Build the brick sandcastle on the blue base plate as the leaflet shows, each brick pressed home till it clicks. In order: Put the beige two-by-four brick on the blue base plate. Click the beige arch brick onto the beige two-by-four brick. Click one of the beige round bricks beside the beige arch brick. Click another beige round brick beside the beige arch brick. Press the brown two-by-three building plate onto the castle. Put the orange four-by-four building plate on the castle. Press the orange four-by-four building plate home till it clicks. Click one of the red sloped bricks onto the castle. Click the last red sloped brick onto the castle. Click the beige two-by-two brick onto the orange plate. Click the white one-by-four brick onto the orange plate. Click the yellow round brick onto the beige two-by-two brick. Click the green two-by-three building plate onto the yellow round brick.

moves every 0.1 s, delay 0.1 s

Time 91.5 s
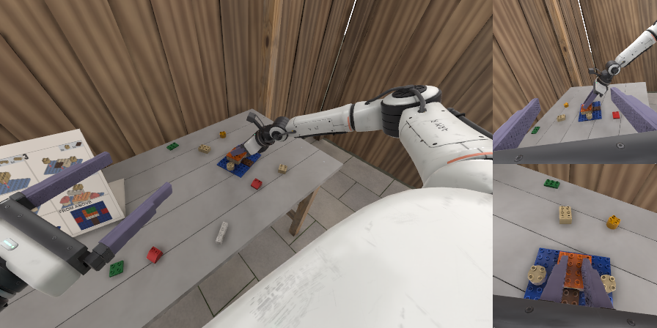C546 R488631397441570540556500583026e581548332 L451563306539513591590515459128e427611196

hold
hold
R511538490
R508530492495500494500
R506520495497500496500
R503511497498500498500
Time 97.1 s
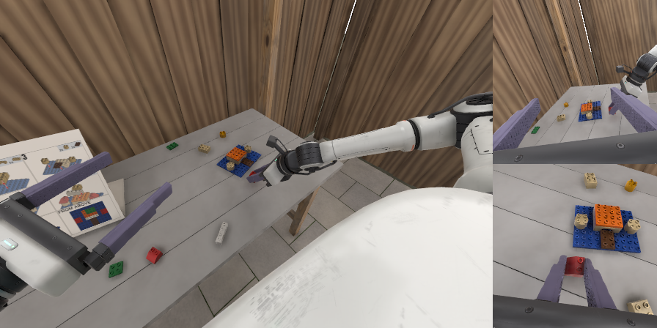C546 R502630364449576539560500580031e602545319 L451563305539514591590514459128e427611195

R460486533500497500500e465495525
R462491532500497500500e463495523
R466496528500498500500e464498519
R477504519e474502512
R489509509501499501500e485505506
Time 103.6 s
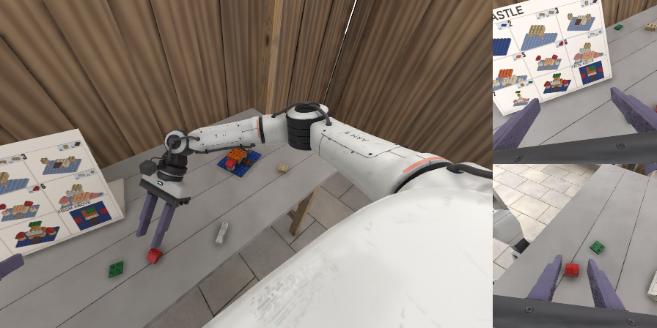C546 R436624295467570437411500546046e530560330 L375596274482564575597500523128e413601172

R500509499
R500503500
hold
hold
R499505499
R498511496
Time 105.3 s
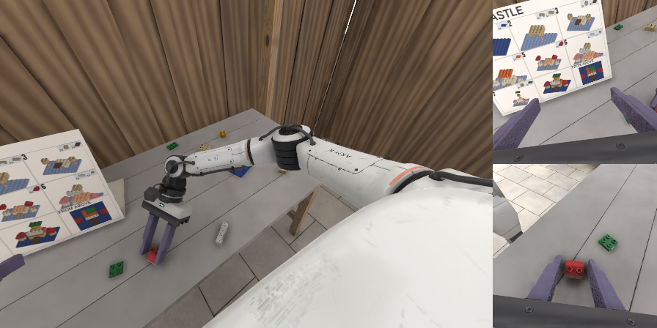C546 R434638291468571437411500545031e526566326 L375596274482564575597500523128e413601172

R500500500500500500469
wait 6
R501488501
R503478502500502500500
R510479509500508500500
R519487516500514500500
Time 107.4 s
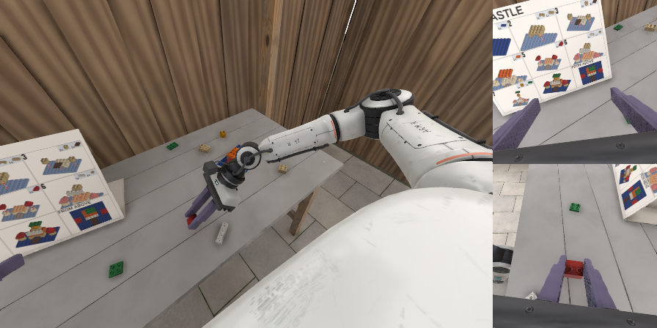C546 R462626315434571474463500593030e577548332 L375596274482564575597500523128e413601172

R527496521500518500500
R527496521500519500500
R526496521500519500500
R527496522500519500500
R528496522500519499500
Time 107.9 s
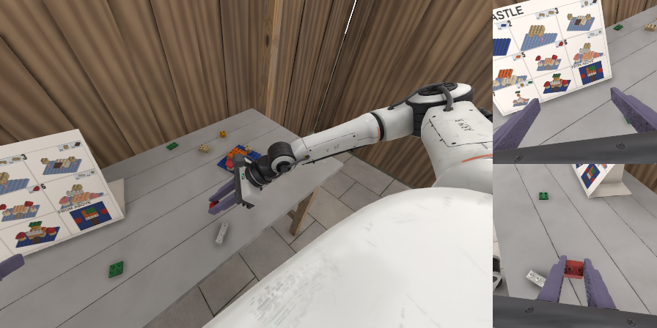C546 R477623326429570498497500600030e595545324 L375596274482564575597500523128e413601172

R528496522500518500500
R528497522500518500500
R528497522499519500500
R526496522499519500500
R524497523500519500500
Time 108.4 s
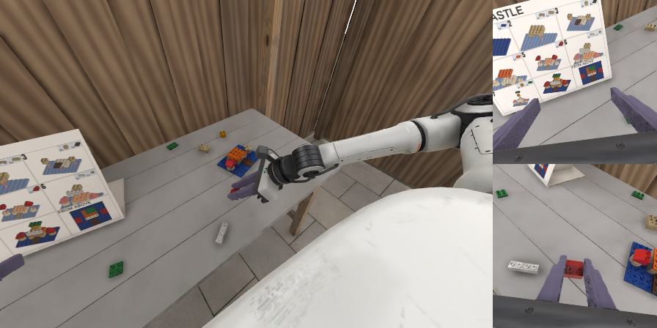C546 R492621338433571522532500595030e607545315 L375596274482564575597500523128e413601172

R520498524500519499500
R515498524500519500500
R511498525500519500500
R507499525500519500500
R504499526500519499500e486505513
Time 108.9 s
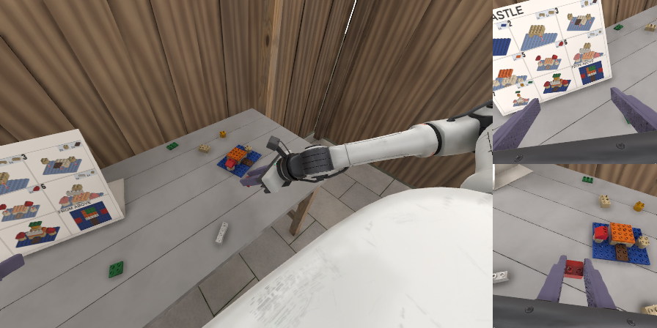C546 R501620351445571544563500578030e607546314 L375596274482564575597500523128e413601172

R502499526500519500500e482505515
R500499527500519500500e480507516
R501500526500519500500e478507516
R501499525500518500500
R501499526500518499500
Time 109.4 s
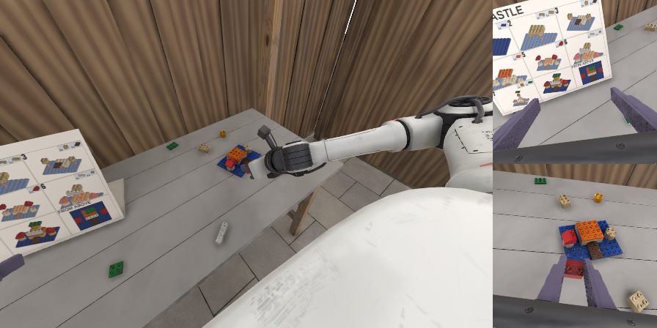C546 R502619365464571560586500551030e597549323 L375596274482564575597500523128e413601172

R501500526500519499500
R501500525501519500500
R501500524501518500500
R501500524500518500500
R501499524500519500500
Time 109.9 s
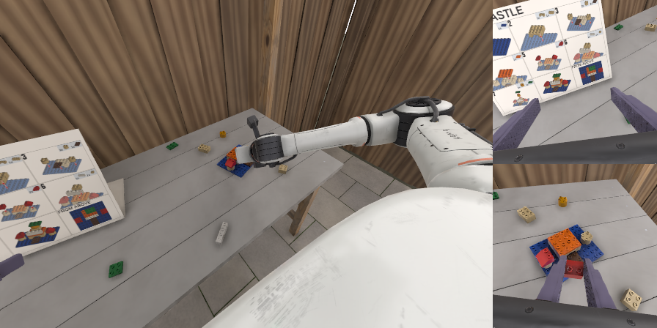C546 R502619379487571569598500518030e582553329 L375596274482564575597500523128e413601172

R502499524500519500500
R502499524500519500500
R501499523500518500500
R501499523500518500500
R501499522500518500500e466501505
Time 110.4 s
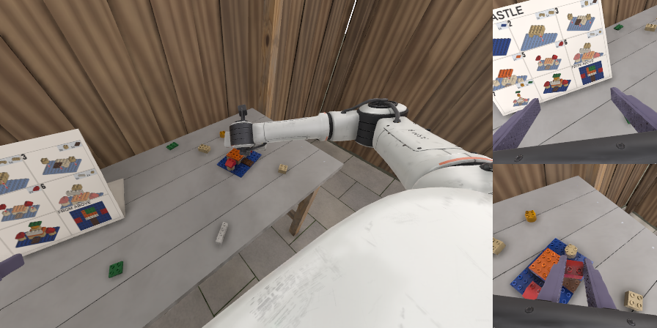C546 R503619392512571569598500482030e566557333 L375596274482564575597500523128e413601172

R501499523501518500500e465500504
R501500523501518500500
R501504521500518500500
R501507519500516500500
R501511513501511500500
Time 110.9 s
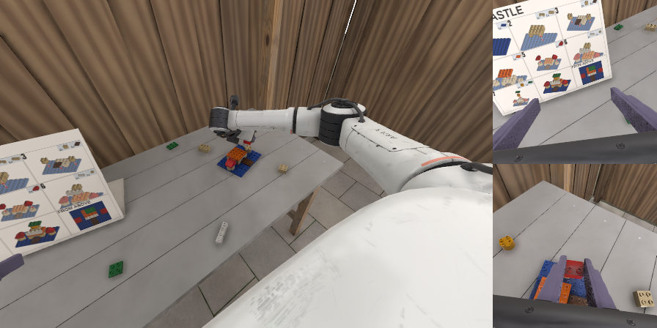C546 R504620404535572560586499450030e545557334 L375595274482564575597500523128e413601172

R501513507501505500500
R500509503
R500503501500500500500
hold
hold
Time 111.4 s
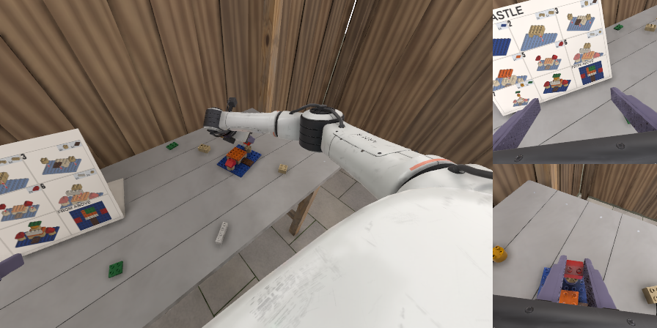C546 R504624407540571558582500443030e541559333 L375595274482564575597500523128e413601172

R500506500
R500513499
R500515499
R500512500
R500509500
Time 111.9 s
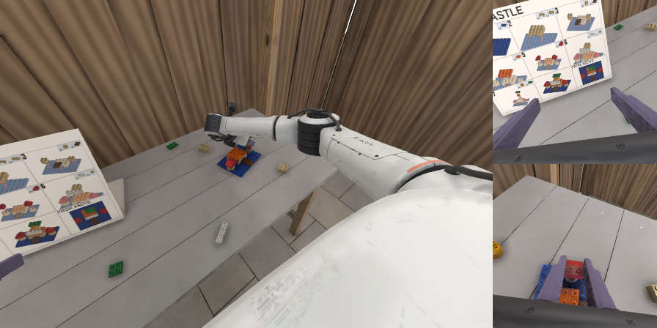C546 R504629407540571558582500443030e540562332 L375595274482564575597500523128e413601172

R499506499
R500506499499500500500
R500509498
R501512497
R501515497497500501500
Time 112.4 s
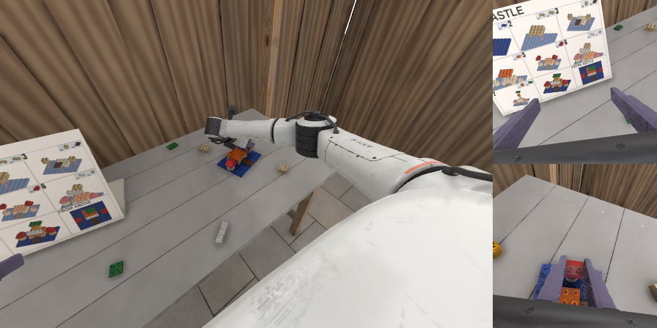C546 R504630408540570559582500443030e539563332 L375596274482564575597500523128e413601173

R501518496496500501500
R501521496
hold
hold
R501511498498500500500
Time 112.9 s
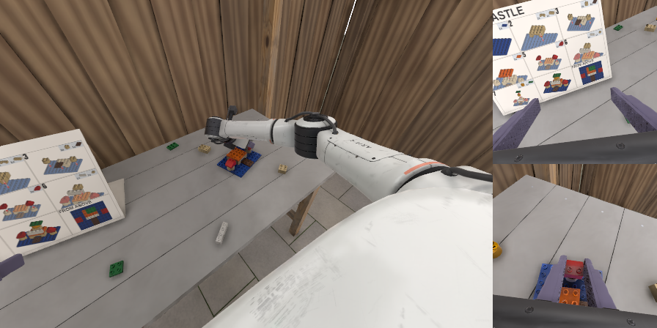C546 R504630408541570558582500443030e538563332 L375596274482564575597500523128e413601173

R501502499499500500500
R501498500500500500500
R500496500
R500495500
R500497500
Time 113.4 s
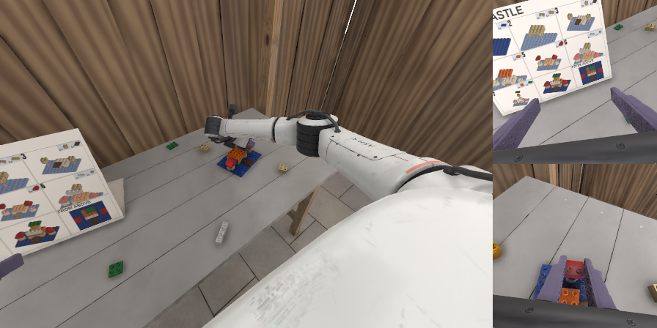C546 R504629407541570559582500443030e540562332 L375595274482564575597500523128e413601172

hold
hold
hold
R499503500
R498505500499499501500
R498506500
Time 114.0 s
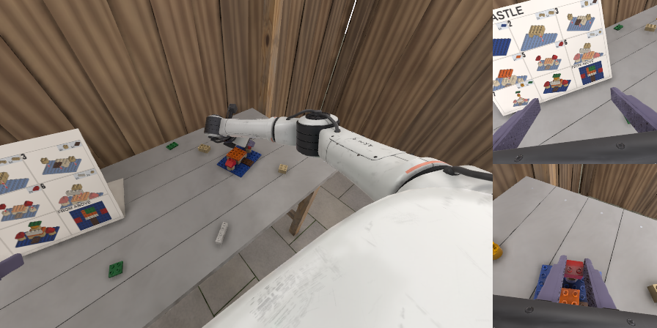C546 R504629407540571558582500443030e539562331 L375595274482564575597500523128e413601172

R500505500499500500500
R500506499499500500500
R501508498
R501512497498500500500
R501515497497500500500
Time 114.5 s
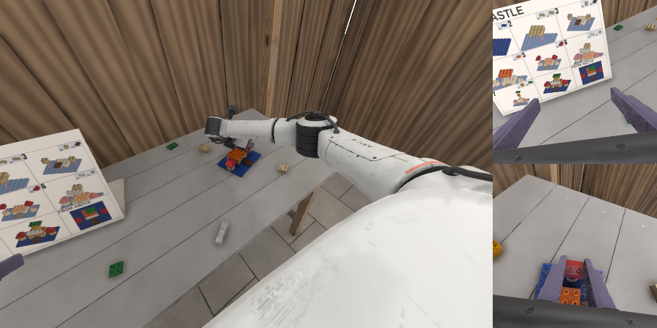C546 R504630408540571558582500443030e539562332 L375595274482564575597500523128e413601173

R502518496
R502520496496499501500
hold
hold
R502516498
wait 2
R502512498498500500500
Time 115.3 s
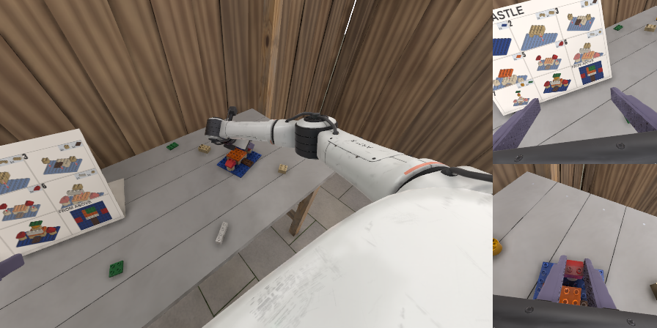C546 R503631407540571558583500444030e539563332 L375596274482564575597500523128e413601173

R501509499
R501505499499500500500
R500501500500500500510
R500500500500500500507
hold
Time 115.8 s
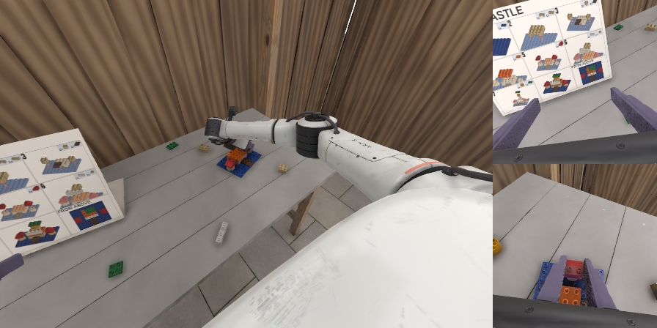C546 R503631407540571558583500444030e539563331 L375595274482564575597500523128e413601172

hold
hold
hold
hold
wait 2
R501489499
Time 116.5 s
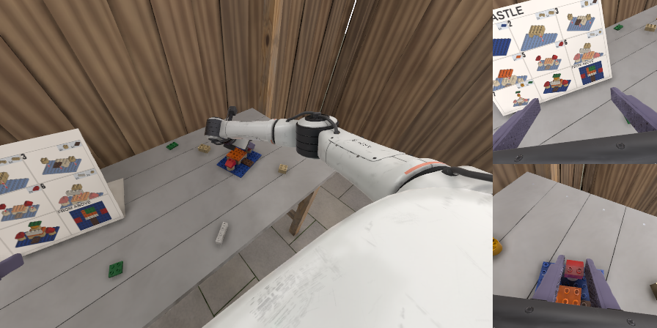C546 R503631407540571558583500444037e539563331 L375595274482564575597500523128e413601172

R504478497
R515477487500497500500
R528484476500494500500
R537489470500492500500
R540493466499492500508
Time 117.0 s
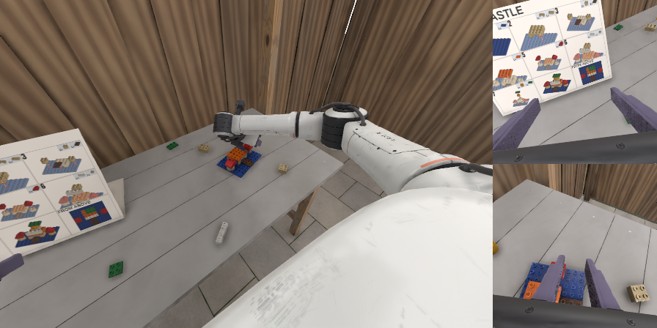C546 R514621398534571562587501451037e561558334 L375595274482564575597500523128e413601172

R541498464499492500500
R542502464500492499500
R540507466500492499500
R535512469500493499500e542491483
R524516478499495500500
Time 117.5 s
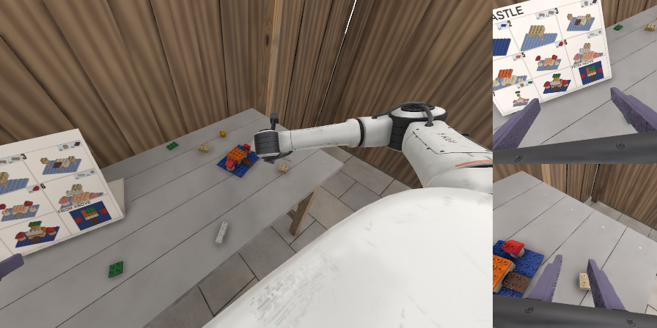C546 R535623379525570567594500465045e590554326 L375595274482564575597500523128e413601172

R512516489499498500500
R505512496
hold
hold
hold
R501506503
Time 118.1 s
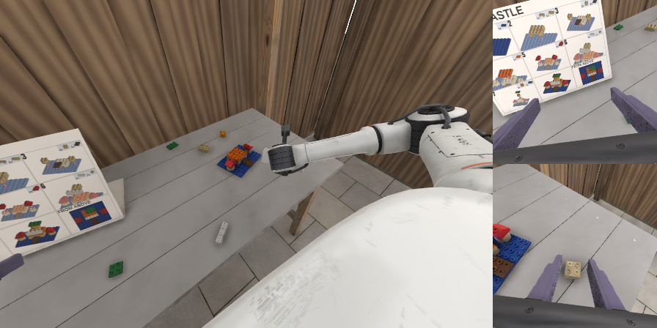C546 R538627376523571567594500467045e593554324 L375595274482564575597500523128e413601172

R502512505
R502518505
R501519504
R501516503
R500512501
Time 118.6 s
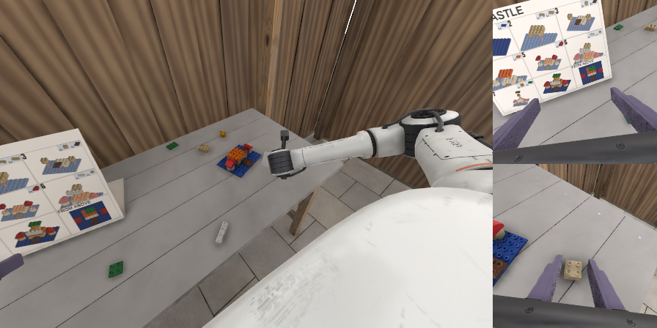C546 R539635378524571566594500467045e591557324 L375595274482564575597500523128e413601172

R500506500
hold
hold
R500500500500500500460
R500501500500500500460
R500501500500500500460
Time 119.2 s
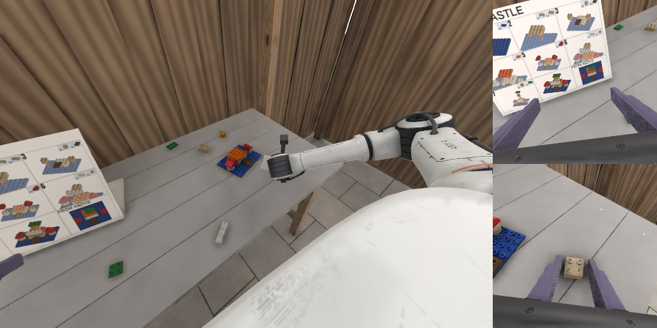C546 R539637379523571567594500467045e591558324 L375595274482564575597500523128e413601172

hold
R500500500500500500460
R500500500500500500490
R500500500500500500490
R500500500500500500490
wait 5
R500489500
R500477502500498500500
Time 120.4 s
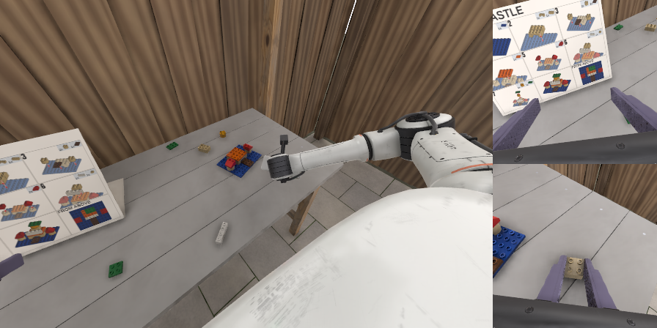C546 R539637378524571567594500467031e591557324 L375595274482564575597500523128e413601172

R499467510500493500500
R497462518500488500500
R496460523500485500500
R496461524500483500500
R496462524500482500500
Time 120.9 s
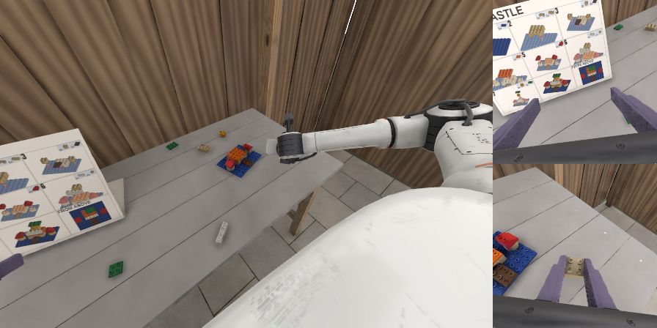C546 R538618387511571570599500485031e601548320 L375595274482564575597500523128e413601172

R496462524500482500500
R495463525500482500500
R493465523500482500500
R489472519501482500500
R484481515501482500500
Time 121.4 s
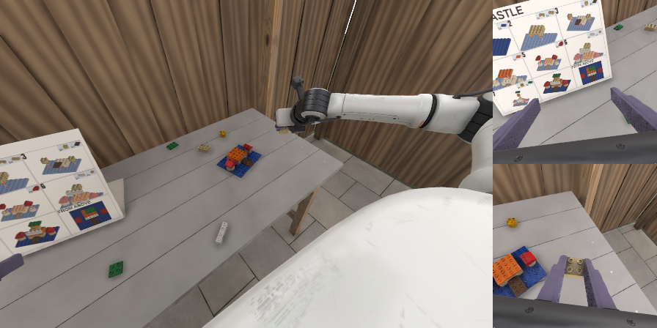C546 R535598399487571569598500519031e608541314 L375595274482564575597500523128e413601172

R476492510501482500500
R468503505500482500500e491500509
R461514500500482500500e487500512
R457521497500482500500e483505514
R455526494500482500500
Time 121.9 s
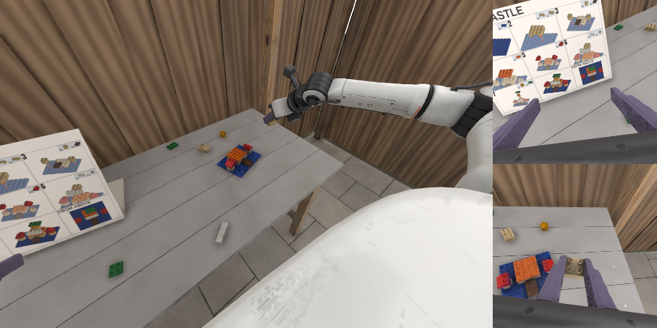C546 R518599403464571561586500551031e602542320 L375596274482564575597500523128e413601172

R454528493500482500500
R454528493500482500500
R455528493500483500500
R460529494500485501500
R466529495500487501500
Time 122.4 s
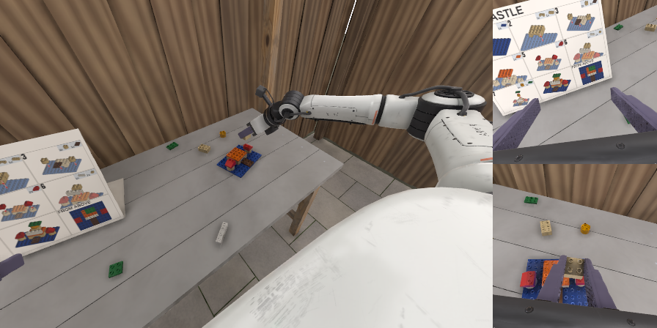C546 R493614399446571545565500576031e588549328 L375596274482564575597500523128e413601172

R479524497501491500500
R491517498
R497508499500499500500
R500503500
hold
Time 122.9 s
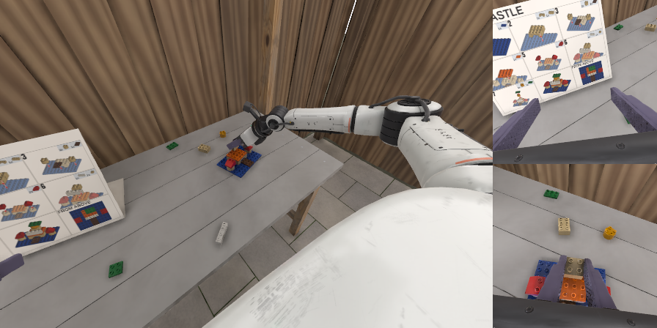C546 R485624398442571540556500583031e583553329 L375596274482564575597500523128e413601172

hold
R500505499
R500510498
R500511498e497501501
R500509499
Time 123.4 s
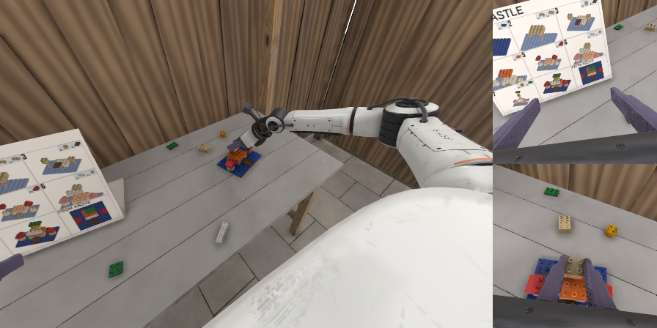C546 R485627397442571540556500583031e582554329 L375596274482564575597500523128e413601172

R500507500499500500500
R500506500
R501506499499500499500
R502508498
R503512497499500498500
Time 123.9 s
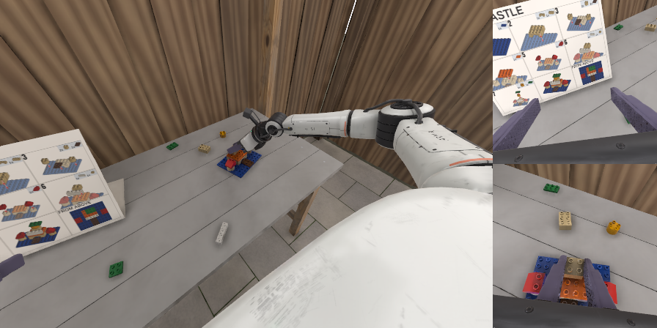C546 R485629398442571539556501583031e581555330 L375596274482564575597500523128e413601172

R504516496498500497500
R504518496497500496500
R505519495
hold
hold
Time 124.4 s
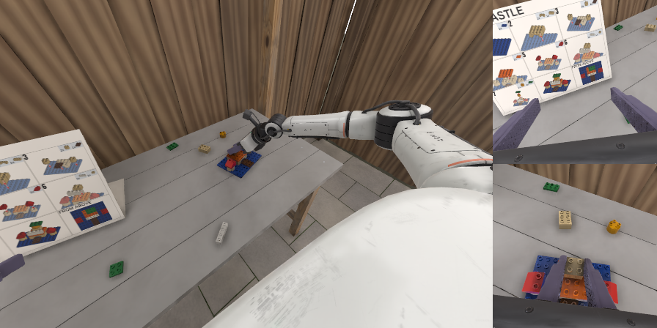C546 R485630398442571540556500583031e581555330 L375596274482564575597500523128e413601173

R504515496498500497500
R503510497498500498500
R501505499499500499500
R501501500500500500510
R500500500500500500506
